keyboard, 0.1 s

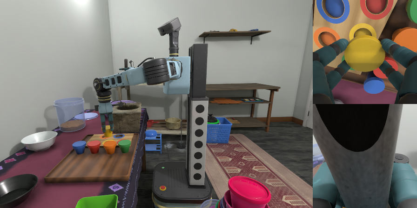R -334 29 1459, -96 5 -26, -26 0 97, 0, tips 19 12 115, 19 -17 84, -19 -20 80, -19 10 103. L -257 294 771, 1 100 0, 36 0 -93, 43, tips 19 29 131, 19 -30 131, -19 -29 131, -19 30 131. Base. Camera 1106, 0 22 97, 100 2 0

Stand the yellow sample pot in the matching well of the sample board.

L> f9 x15
